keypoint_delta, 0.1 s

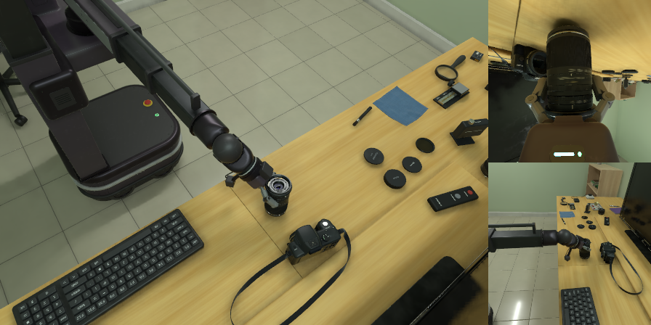R 136 817 460, 71 65 -28, 26 13 96, 63. Camera 889, 4 82 57, 100 -5 0

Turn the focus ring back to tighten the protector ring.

R503499506507486500477518477
